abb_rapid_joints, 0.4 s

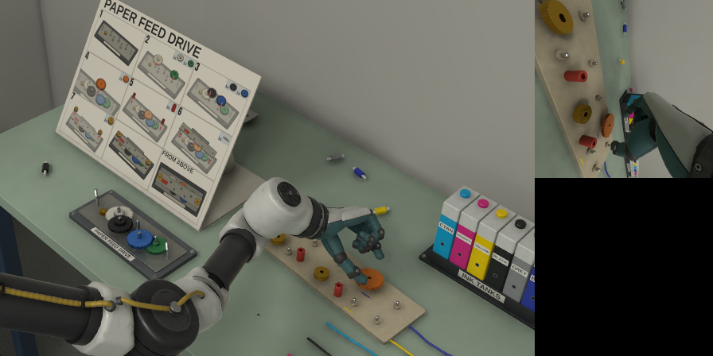R joints 12 53 56 -3 -53 19, 337 -808 56, -41 -58 -71, 80 -60 2, 32, tips 15 14 124, 15 79 126, 7 43 74, -10 41 66, -21 39 60. Torso joints 348. Base. Camera -624 -478 1042, 77 -12 -63, -12 -99 5
MoveAbsJ [11.7,53.4,56.3,-2.5,-52.7,19.4], vmax, fine, tool0;
g_MoveTo 31.9;
Set_thumb [15.1,14.2,124.3];
Set_index [14.9,79.0,125.6];
Set_middle [6.5,43.2,74.0];
Set_ring [-9.7,40.6,65.9];
Set_little [-21.2,39.0,59.6];
Set_torso [348.1];
Set_base [0.0,0.0,0.0];

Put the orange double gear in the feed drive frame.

MoveAbsJ [14.7,50.3,50.3,-6.8,-48.5,19.9], vmax, fine, tool0;
g_MoveTo 32.1;
Set_thumb [15.2,14.0,124.3];
Set_index [15.1,78.6,125.6];
Set_middle [6.5,43.2,74.1];
Set_ring [-9.7,40.5,65.6];
Set_little [-21.0,39.1,59.0];
Set_base [-0.1,-0.1,0.0];
